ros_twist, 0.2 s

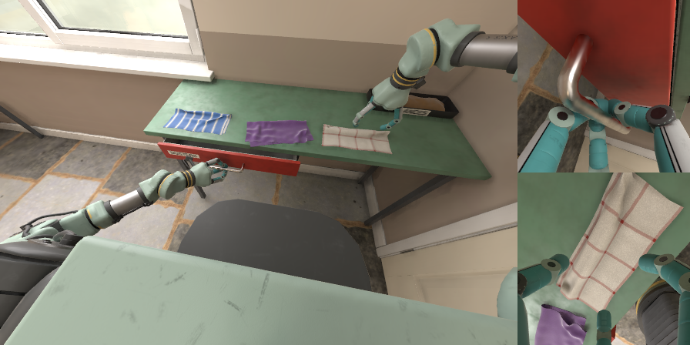R 639 -280 850, 21 -1 -98, -98 0 -21, 84, tips 0 -49 147, 43 25 147, -43 25 147. L 475 223 653, 69 -54 -48, 57 0 82, 0, tips 0 11 145, 5 3 144, 3 -7 144. Base. Head 10 56. Camera 96 13 1243, 55 10 -83, 17 -98 0

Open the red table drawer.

right_twist: {linear: {x: 0.000, y: 0.000, z: 0.000}, angular: {x: 0.00, y: 0.00, z: 0.00}}
right_gripper: {position: 0.084}
right_thumb: {thumb_x: 0.000, thumb_y: 0.000, thumb_z: 0.000}
right_index: {index_x: 0.000, index_y: 0.000, index_z: 0.000}
right_middle: {middle_x: 0.000, middle_y: 0.000, middle_z: 0.000}
left_twist: {linear: {x: -0.110, y: 0.000, z: 0.000}, angular: {x: 0.00, y: 0.00, z: 0.00}}
left_gripper: {position: 0.035}
left_thumb: {thumb_x: 0.000, thumb_y: 0.000, thumb_z: 0.000}
left_index: {index_x: 0.000, index_y: 0.000, index_z: 0.000}
left_middle: {middle_x: 0.000, middle_y: 0.000, middle_z: 0.000}
cmd_vel: {linear: {x: 0.000, y: 0.000}, angular: {z: 0.00}}
head: {pan: 0.00, tilt: 0.00}
